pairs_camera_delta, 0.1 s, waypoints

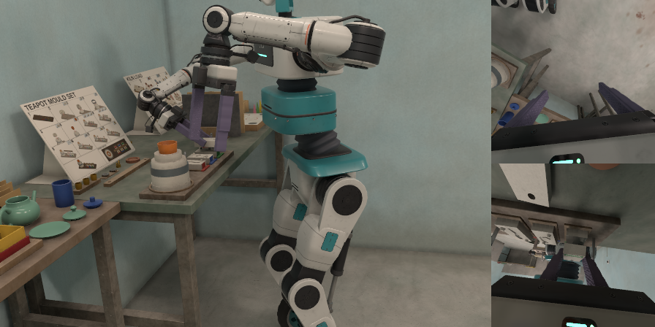R -144 -82 1767, 82 56 -6, 27 -29 92, 45. L -87 -53 1111, -13 97 18, 49 22 -85, 128. Base. Camera 496, -6 -96 -29

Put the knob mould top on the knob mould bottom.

R: position x=+0 y=+0 z=+0 rotation rx=+0.0 ry=+0.0 rz=+0.1 grip=-10 | L: position x=+0 y=+0 z=+0 rotation rx=+0.3 ry=+0.3 rz=+0.1 | base forward=+0 left=+0 turn_left=+0.0
